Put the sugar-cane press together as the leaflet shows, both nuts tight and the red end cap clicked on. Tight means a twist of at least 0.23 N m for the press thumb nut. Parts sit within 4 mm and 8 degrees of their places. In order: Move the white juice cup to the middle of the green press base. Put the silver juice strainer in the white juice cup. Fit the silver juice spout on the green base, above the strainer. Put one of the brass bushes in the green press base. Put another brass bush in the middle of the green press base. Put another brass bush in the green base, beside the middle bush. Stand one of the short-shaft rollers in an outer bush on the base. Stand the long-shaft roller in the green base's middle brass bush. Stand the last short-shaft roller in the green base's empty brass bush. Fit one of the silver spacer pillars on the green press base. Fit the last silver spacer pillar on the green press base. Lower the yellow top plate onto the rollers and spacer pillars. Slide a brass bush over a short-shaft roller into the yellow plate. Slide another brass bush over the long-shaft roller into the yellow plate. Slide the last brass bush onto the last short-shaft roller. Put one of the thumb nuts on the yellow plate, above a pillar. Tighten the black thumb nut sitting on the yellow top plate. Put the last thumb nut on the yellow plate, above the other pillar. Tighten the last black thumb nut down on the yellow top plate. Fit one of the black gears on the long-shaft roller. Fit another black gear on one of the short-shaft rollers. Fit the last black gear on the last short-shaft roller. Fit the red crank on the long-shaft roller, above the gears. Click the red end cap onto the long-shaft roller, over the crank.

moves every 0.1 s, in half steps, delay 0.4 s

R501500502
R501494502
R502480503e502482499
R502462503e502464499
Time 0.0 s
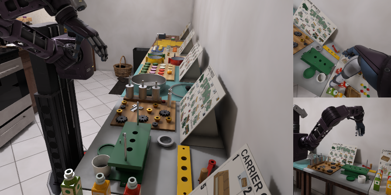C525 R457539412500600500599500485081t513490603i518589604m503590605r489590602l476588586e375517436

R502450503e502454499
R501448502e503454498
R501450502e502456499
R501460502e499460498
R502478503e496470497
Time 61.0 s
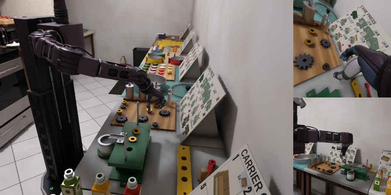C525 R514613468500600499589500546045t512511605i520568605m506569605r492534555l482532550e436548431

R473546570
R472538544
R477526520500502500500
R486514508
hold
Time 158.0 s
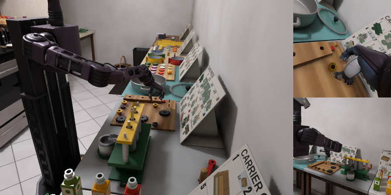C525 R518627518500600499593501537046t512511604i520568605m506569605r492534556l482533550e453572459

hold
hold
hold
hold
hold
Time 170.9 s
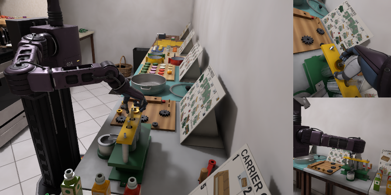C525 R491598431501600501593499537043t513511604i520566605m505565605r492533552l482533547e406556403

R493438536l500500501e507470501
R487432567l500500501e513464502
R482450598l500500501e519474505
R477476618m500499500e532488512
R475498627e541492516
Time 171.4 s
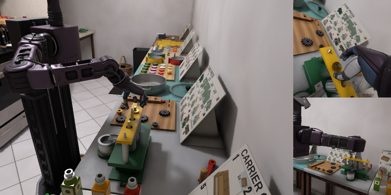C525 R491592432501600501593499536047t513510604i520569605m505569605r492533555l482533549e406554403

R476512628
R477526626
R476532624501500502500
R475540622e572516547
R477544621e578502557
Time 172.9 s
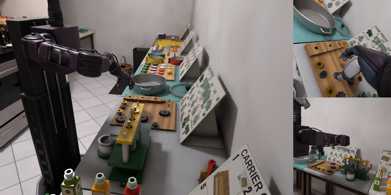C525 R473615520500600500593500536046t513510604i520569605m505568605r492533555l482533550e451558444

R497520504
hold
hold
R500500500
hold
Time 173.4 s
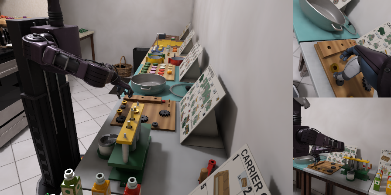C525 R471630526500600500593500537046t513510604i520569605m505568605r492533555l482533550e451570451

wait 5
R500500500
hold
hold
hold
R498512501
R497522502500498500500
R498526501
R497524499e497508504
R498520501e497508504
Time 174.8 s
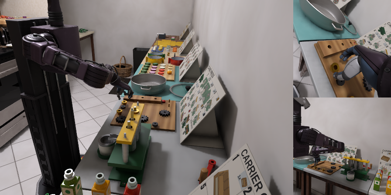C525 R471630526500600500593500537046t513510604i520569605m505568605r492533555l482533550e451570450

R501512502t500507500i500494500m500495500e499504503
R500508500t500513500i500488500m500488500e499504503
R498504501i500488500e499502498
Rt500504500i500498500m500495500
Rt500503499i499499499m500501499
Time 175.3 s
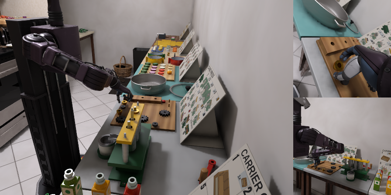C525 R471635526500600500593500537046t513510604i520569605m505568605r492533555l482533550e450573451

Rt501511497i499496498m500498498r500501498l501500498
Rt502517495i499492498m500494497r500500497
Rt502515496m500493498
Rt501515496i499490498m500492498r500500498l500500498
Rt501515496i499489498r500500498
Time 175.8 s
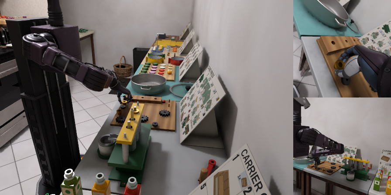C525 R471637526500600500593500537028t512519604i520560605m505559605r492533555l482533550e450573451

Rt501516496m500492498r500500498l500500498
R500496500r500500498l500500498
R499476498
R501452490r500501498l500501498
R506426467
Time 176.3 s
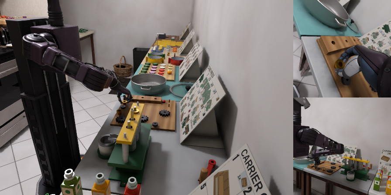C525 R471637526500600500593500537025t513521604i520559605m505558604r492534552l482533547e450573451

R511410439e491422436
R514410414e475412415
R515418400t502517495r499501499l500501499
R515426393
R518430389
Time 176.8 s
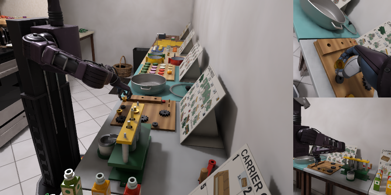C525 R472628523500600500593500537025t512521604i520558605m506558604r492534549l482534544e450568447

R518438389
R518440386r500501499e415436431
R519444384
R519446384498502501500
R520450381
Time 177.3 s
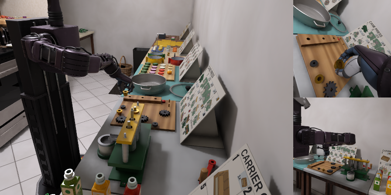C525 R477605493500600500593500537025t512521604i520559605m506558604r491535548l482535543e433544419

R519452384
R520454381
R519458379
R519462379
R520464381e472504491
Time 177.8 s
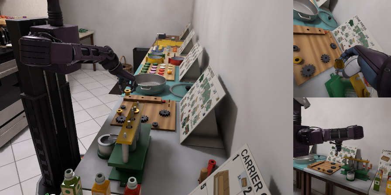C525 R481592465500600500593500537025t513521604i520559605m506558604r491536547l482535543e416535408

R519472391e484502495
R514482407e492504498
R509494435
R506502462
R503504485
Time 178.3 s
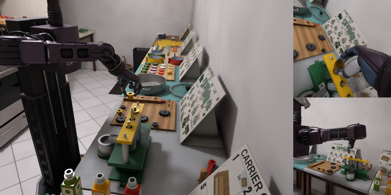C525 R488581430500600501593500536025t513521604i520559605m506558604r491536547l482535543e403534403

R501500497
R499498503499500498500
hold
hold
hold
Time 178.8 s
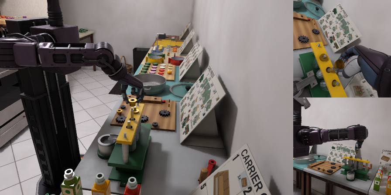C525 R490581417499600500593500537025t513521604i520559605m506558604r491536547l482535543e403536403

hold
hold
R498498505
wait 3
R499500503
R497504502
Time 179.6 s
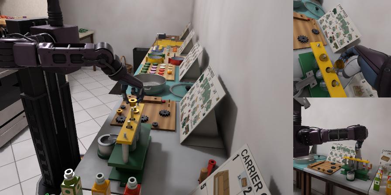C525 R490580418500600500593500537025t513521604i520559605m506558604r491536547l482535543e403536402

R496508500501500502500t503517495m499493498
R496510500
R497510502
R497510504
R499510503
R499510503
R499510503
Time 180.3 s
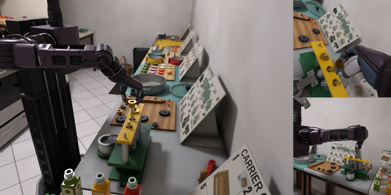C525 R489582417499600500593500537025t514521604i520559605m505558605r491536547l482535543e402537402

R499510503
R499512503
R499512503
R499510503
R499510503t500517495
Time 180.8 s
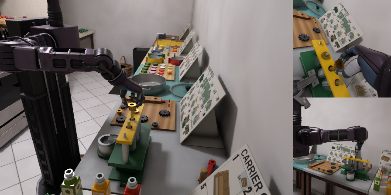C525 R489585417499600500593500537025t514521604i520559605m505558605r491536547l482535543e402538402

R497510504
R497510504
R499510503
R499510503
R499510503
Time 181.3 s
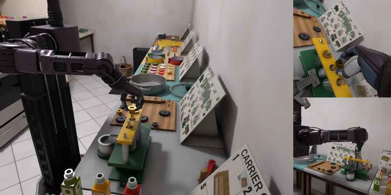C525 R489588417499600500593500537025t514521604i520559605m505558605r491536547l482535543e403539402

R499510503
R499510503
R499510503
R499510503
R499510503
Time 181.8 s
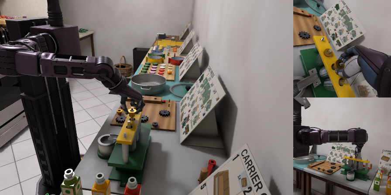C525 R489592417499600501593500537025t512521604i520559605m505558605r491536547l482535543e403541402

R499510503
R499510503
R497510504
R497512504
R499510503
